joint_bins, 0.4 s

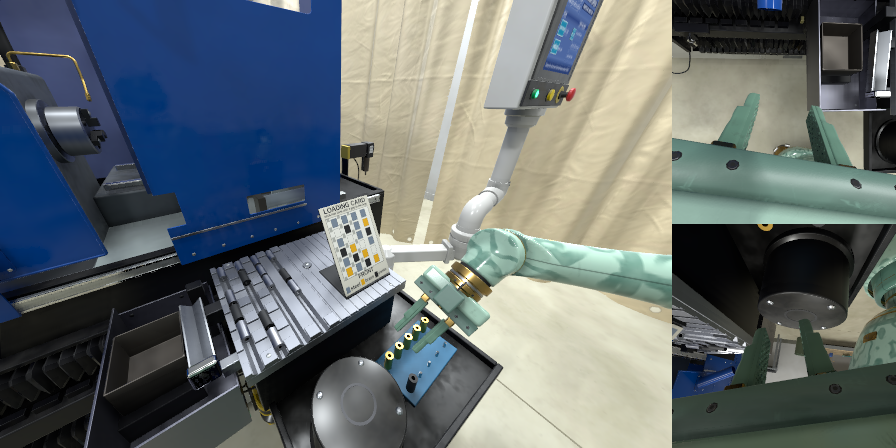R joints 94 89 -84 125 -73 68 -108, 417 -258 177, 4 71 -70, -92 -25 -30, 32. L joints 125 82 -59 135 152 -133 104, 410 338 378, 50 0 -87, 0 -100 0, 50. Torso joints 167. Base. Head -23 29. Camera 232 -35 543, 81 -34 -48, -39 -92 0

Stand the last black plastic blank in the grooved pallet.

87 135 93 96 215 85 88 73 128 128 128 128 128 128 128 116 128 128 128 128 128 128
